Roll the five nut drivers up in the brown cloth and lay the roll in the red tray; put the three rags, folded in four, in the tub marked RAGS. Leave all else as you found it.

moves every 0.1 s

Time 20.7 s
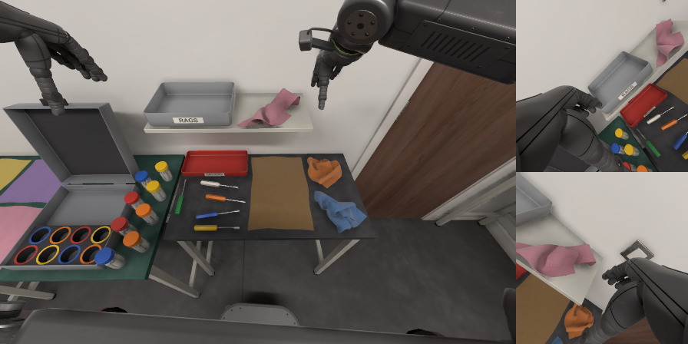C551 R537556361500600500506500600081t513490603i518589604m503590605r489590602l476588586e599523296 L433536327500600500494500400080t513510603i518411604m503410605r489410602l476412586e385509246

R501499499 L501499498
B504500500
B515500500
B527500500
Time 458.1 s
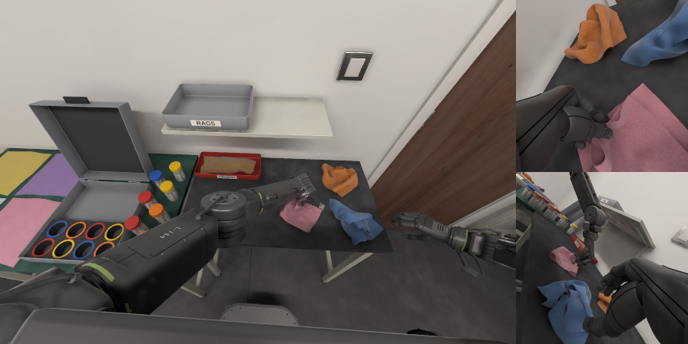C551 R617649317460587530431450552040t513513605i517566605m503566605r489566602l477568592e628566253 L547670353491599486448483416000t512463605i518453607m502460605r490462602l477460592e484591299

L500498502504500497500t501500498i499504497m501496499r500494499l499493500
L500497502504500497500t500500499i502505498m501498499r500496500l499496500
L501497502504500498500t500506499i501500499m501492500r500493500l501494500
L501497502504500498500t499504499i500503498m501496500r500497500l501497500
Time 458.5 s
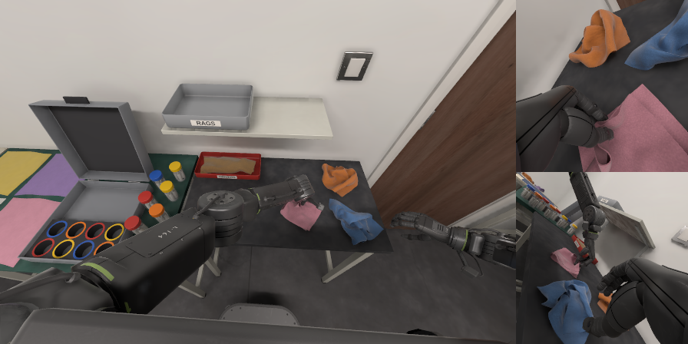C551 R617649317460587530431450552040t513513605i517566605m503566605r489566602l477568592e628566253 L548670354494599491447489416000t513465605i518453606m503456605r490457602l476455592e482592300

L501498502504500498500t499509499i500497498m502490500r500493500l500494500
L501498502504500497500t499503500i500499499m501497500r500497500l500496500
L501498502504500497500t500507500i500492500m500493500r500492500l500494500
L500497502503500497500t500503500i500495501m499497500r500495500l500494500
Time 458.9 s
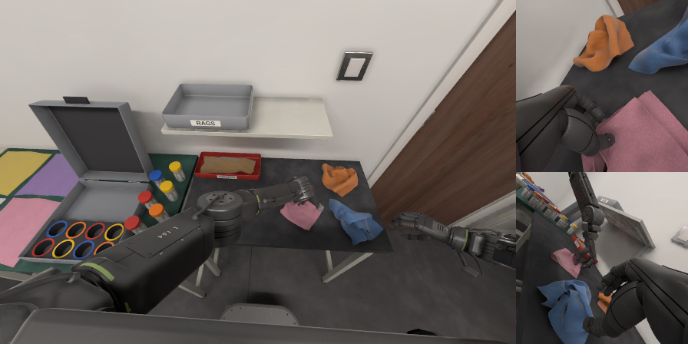C551 R617649317460587530431450552040t513513605i517566605m503566605r489566602l477568592e628566253 L549670356497600495447494415009t512472604i518451605m504449605r490450602l477449592e481592300

L500494500503500498500t500509500i500490501m499492500r500491500l499490500
L499489499503500498500t500512500i500487500m500488500r500487500l499488500
L499484499t500512500i500488500m500489500r500489500l500489500
L498482499r500492500l501492500
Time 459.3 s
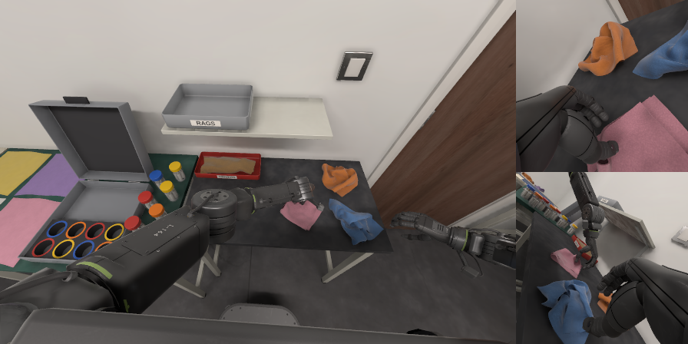C551 R617649317460587530431450552040t513513605i517566605m503566605r489566602l477568592e628566253 L550667356499600499447498415029t512481604i518439605m503439605r490439602l476438592e477592302

L498486499
hold
hold
hold
